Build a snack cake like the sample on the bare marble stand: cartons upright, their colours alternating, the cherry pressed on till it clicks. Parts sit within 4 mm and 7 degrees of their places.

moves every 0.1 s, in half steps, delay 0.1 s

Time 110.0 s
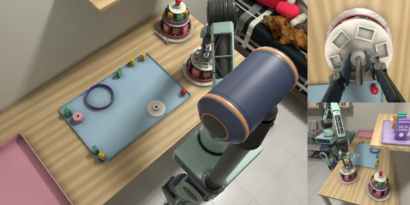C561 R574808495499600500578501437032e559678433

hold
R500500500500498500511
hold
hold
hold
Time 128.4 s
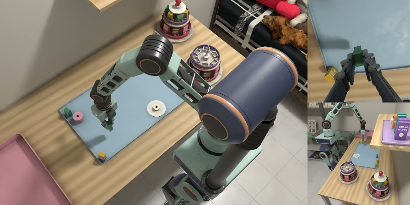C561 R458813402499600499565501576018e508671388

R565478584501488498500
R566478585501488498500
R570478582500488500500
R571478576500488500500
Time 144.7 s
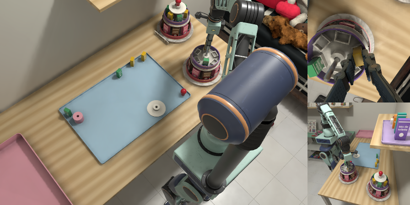C561 R576802508500600501514499599018e581681436

hold
hold
hold
R500498500
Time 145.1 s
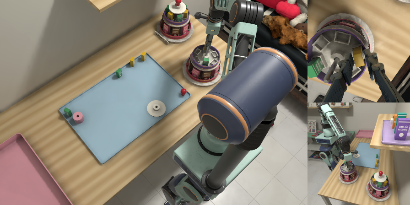C561 R576802508500600501514499599027e580681436

hold
hold
R500482500
R500460500
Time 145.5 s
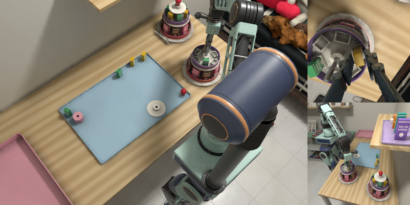C561 R575801508500600501514499599027e580680435

R498434499
R495420497499502502500
R480424491
R464444482
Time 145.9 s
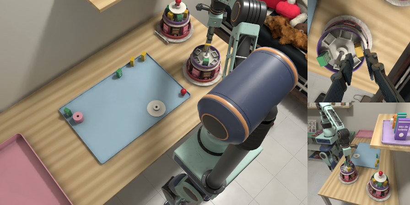C561 R574785507500600502515499599027e579673429

R446468473500502500500
R434488466499504502500
R419504460499506502500
R411514458499506502505
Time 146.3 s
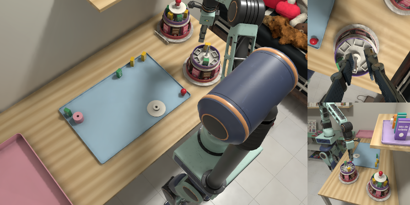C561 R559781500499600502518499598027e573667424

R405518452499504502500
R405518452501504503500
R407518453501504503500
R407518453499506502500
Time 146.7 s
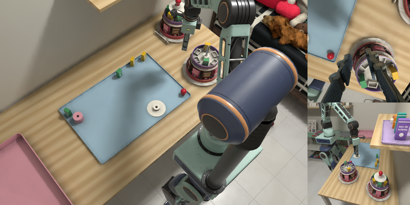C561 R539785490498600502521499598032e564665421

R405518452499506502500
R407518453501504503500e468500495
R405518452500504504500e465502496
R409516454498506503500e459504495
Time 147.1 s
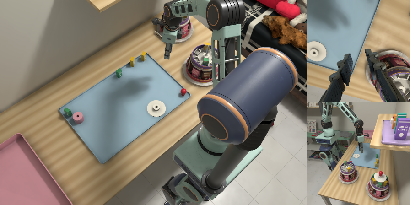C561 R518789479496600502525499597032e556664419

R403518453499506502500
R404518454501504503500
R407518453501504503500
R407518453501506503500
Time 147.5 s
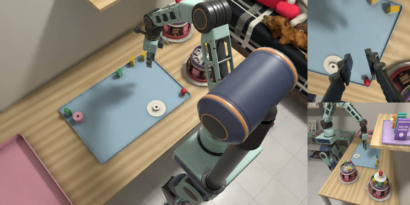C561 R497793469495600502529499596032e545666418

R404518451501506503500
R404518454501504503500
R408516456501504503500
R409518454501504503500
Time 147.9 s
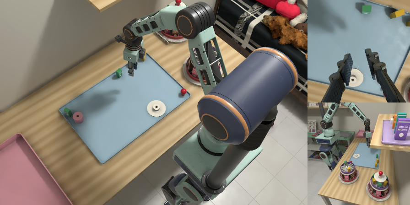C561 R476797458494600503533499595032e532670415

R406518455500504504500
R404518454500506504500
R405518452501506503500
R407516453501504503500
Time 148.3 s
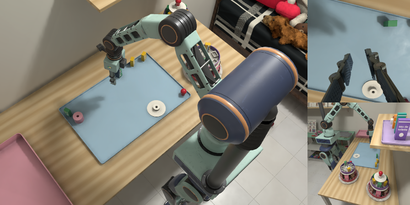C561 R455801448492600503536500593032e519676412

R404518454501504503500
R404518454501506503500
R405518452502506504500
R404518451502504504500
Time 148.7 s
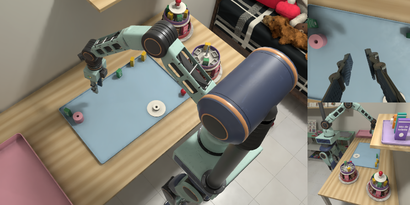C561 R434805438491600504540500592032e506684407

R404518454501504503500
R406518455501506503500
R409518454
R413520454500504504500
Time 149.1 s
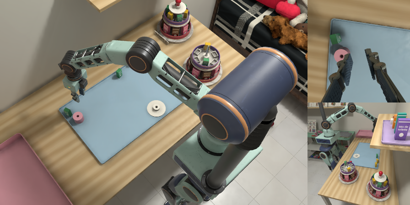C561 R413809428491599505543500590032e494698400

R427532462500504504500
R449542477
R469542486501502503500
R485536494
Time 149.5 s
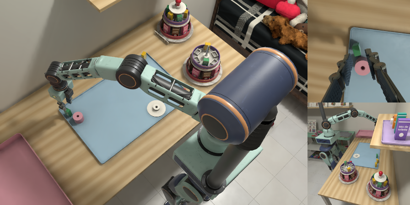C561 R401817422489599505546500589032e486712396

R494520499
hold
R502500501
hold
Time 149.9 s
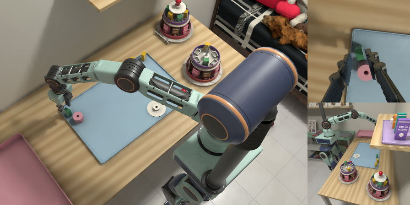C561 R400820421489599505546501589032e485714396

hold
R499510502
R499520502502500501500
R500534500
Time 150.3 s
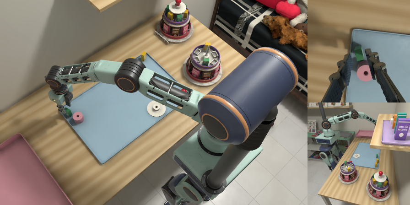C561 R400822422488599505546500589032e485715396

R498540499
R500534500
R498518499
R500506500
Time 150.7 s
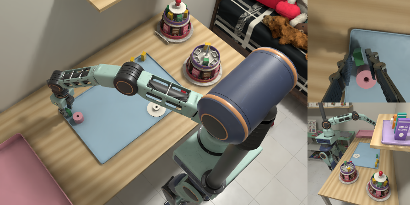C561 R400828422488599506546500589032e484720396

R500502500
R500500500500500500485
hold
hold
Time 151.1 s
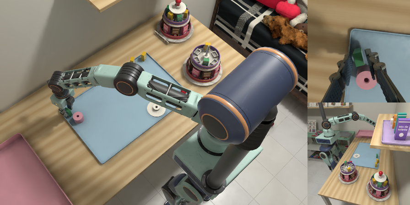C561 R400829422488599506546500589023e484720396

hold
hold
hold
R500480500
R502460501
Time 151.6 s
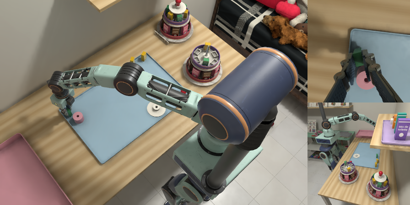C561 R400827421488599506546500589018e484719396

R513442505500502500500
R528438512
R550448522500506500500
R568464530498508499500
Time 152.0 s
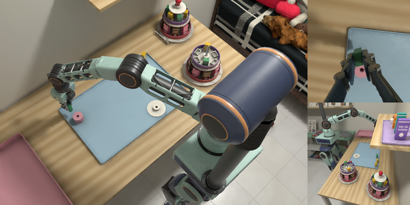C561 R406815424488599506548500588018e489705397

R585470538498510499500
R594474541501510498500
R599476541501512498500
R600474542499512497500
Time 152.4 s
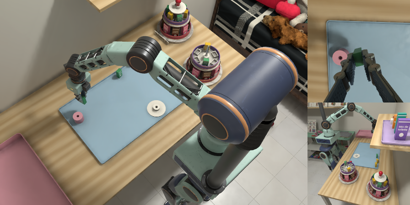C561 R426809432488599508554500584018e500688401

R598474543498510499500
R598476543498510499500
R597476540499512497500
R599476541501512498500e560456516
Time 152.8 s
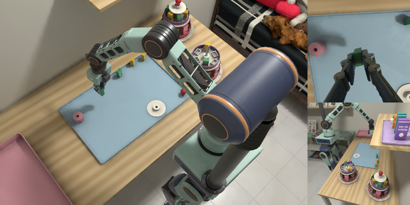C561 R448804442489599508561501579018e513675405

R597476540501510498500e561460515
R600474542499510497500e558462511
R596474542498510499500
R598476543498512499500
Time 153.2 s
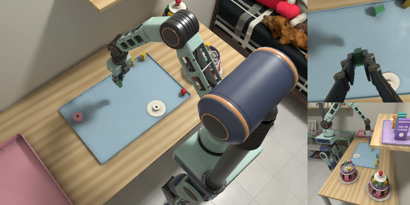C561 R469798451490599509567500574018e527667407

R597476540499512497500
R595476539501510498500
R596476542500510500500
R598474543498512499500
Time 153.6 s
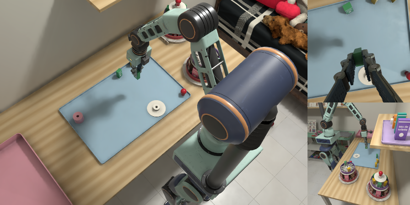C561 R491793460490599510573500568018e539661407

R598474543499512497500
R594476541501510498500
R599476541500510500500
R597476540500512500500
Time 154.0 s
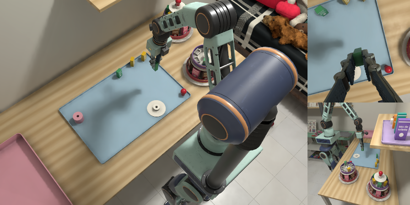C561 R512787469491599510579501562018e550657407

R598474543501512498500
R596474542499510497500
R598476543498510499500
R599476541500512500500
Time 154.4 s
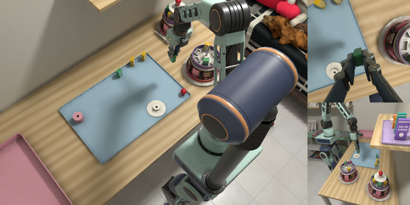C561 R534782478492599511584501555018e559655407

R596476542501512498500
R598474543501512498500
R596476542500510500500
R597478540500510500500
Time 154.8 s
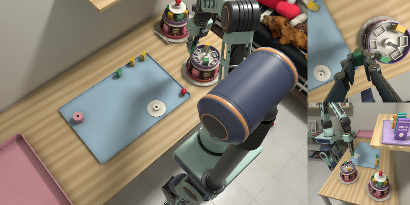C561 R555776487493599511588501548018e567656408

R600482542501512498500
R598488543501512498500
R585500538500510500500
R576516533500508500500
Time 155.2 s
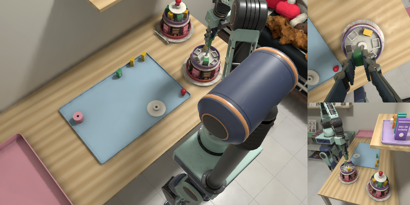C561 R576774496494599512592501540018e573659413

R558538524501506498500
R537556517501504498500
R518574508
R507580504503502499500
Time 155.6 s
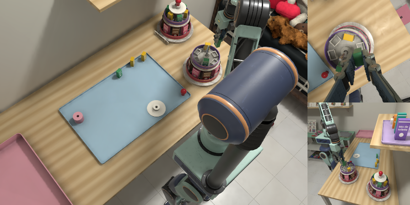C561 R586785500495599512593500537018e578665421

R500570500
R498546499
R499522497500500500500
hold
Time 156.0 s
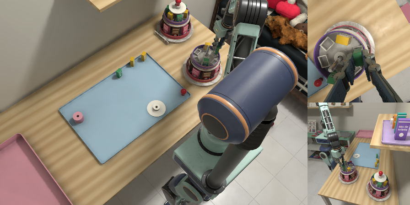C561 R586796500495599512593500537018e579669425

hold
hold
R497504501
R497510501
R500516500501498498500
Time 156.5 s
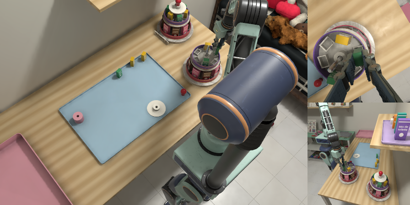C561 R586797500495599512593500537018e579670426

R500516500
R500516500500500500500
R500514500
R502510501
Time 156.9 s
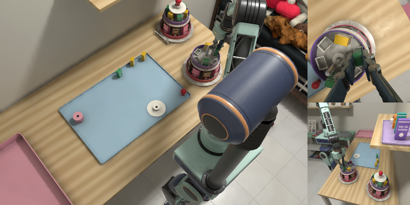C561 R586800500495599512593500537018e579671427

R500508500
hold
R500502500
hold
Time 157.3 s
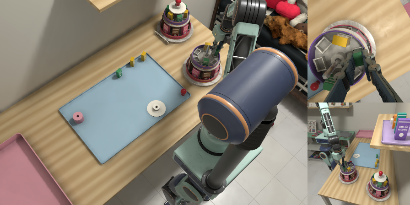C561 R586802500495599513593500537018e579672428

hold
R500502500500500500509
hold
hold
hold
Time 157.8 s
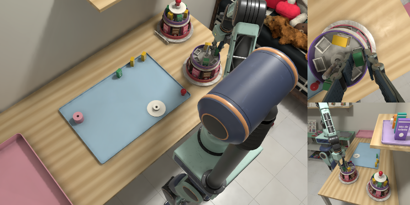C561 R586802500495599513593500537027e579672428

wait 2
R500480500
R500458500
R498434499
R496420500
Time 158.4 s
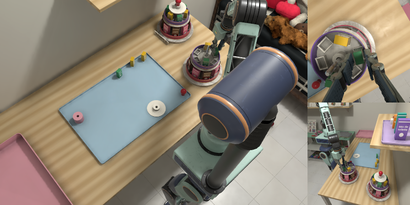C561 R586796500495599513593499537027e578668424

R481424501498504499500
R464442502496506500500
R445464503496508500500
R429484503494512499507
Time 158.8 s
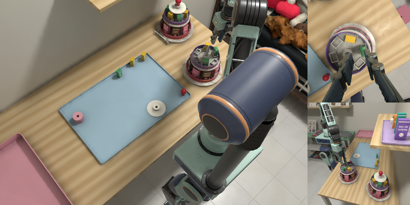C561 R580781500496599511594500534027e573663419

R411500501493514500500
R400514502493516500500
R400524502493516500500
R400532502493516500500
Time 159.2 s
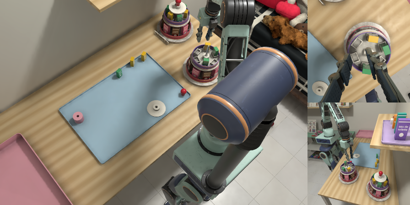C561 R560782501497600507597501523034e562666422

R400536502493516500500
R402536501495516501500
R402536501495516501500
R400538502494516503500
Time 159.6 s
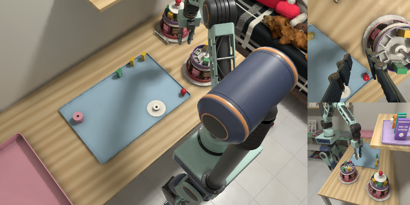C561 R538789501497600502599502511034e551673428

R399538503494516503500
R400538502494516503500
R400536502494516503500
R401536503495516504500
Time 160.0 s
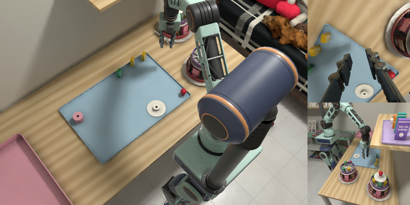C561 R516798501496600496600504498034e539683433

R403538504495516504500
R402538501495516504500
R400538502495516504500
R406536503495514504500
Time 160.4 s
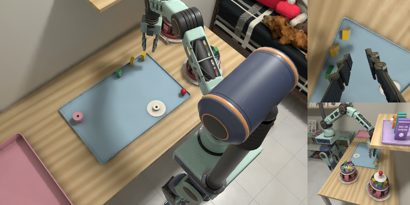C561 R494806502493599493599506486034e529697436

R420542502496512502500
R439546501498510503500
R465544500498506503500
R484536500
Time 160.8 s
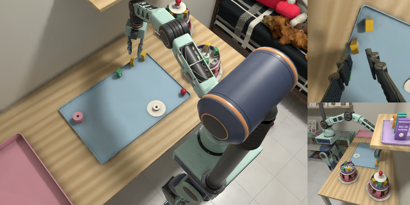C561 R478815502491599490597507477034e522711439

R495522501
hold
hold
hold
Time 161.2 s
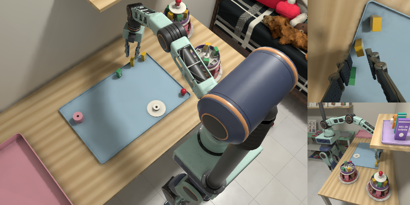C561 R477819502490599490597507477034e522714439

hold
R501510498
R501522498
R500538500
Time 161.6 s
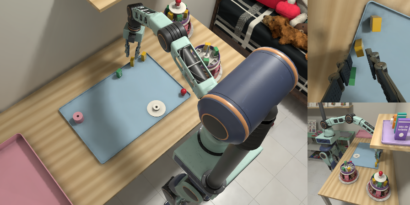C561 R477821502490599490597507477034e522715439

R499542502
R500534500
R499520502
hold
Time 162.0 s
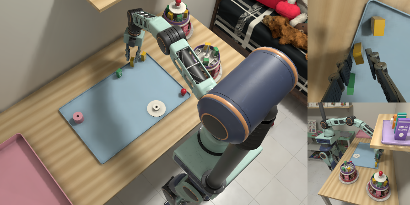C561 R477828502490599490597507477034e521720440

hold
R500498500502500501483
hold
R500500500
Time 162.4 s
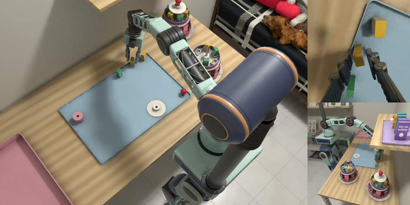C561 R477829502490599490597508477028e522719440

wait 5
R502502501
hold
hold
R505484499
R512464495499500497500
